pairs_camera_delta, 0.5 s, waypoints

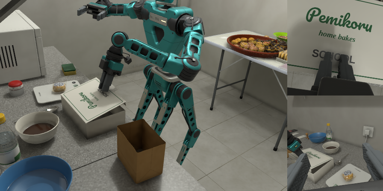R -270 -399 1312, -27 52 -81, -95 -28 14, 94. L -164 -34 1099, -35 90 26, -59 -42 69, 16. Camera 647, 5 -87 -49

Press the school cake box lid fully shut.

R: position x=+0 y=+0 z=+0 | L: position x=+0 y=+26 z=+15 rotation rx=+0.1 ry=+0.0 rz=+0.0 grip=-1
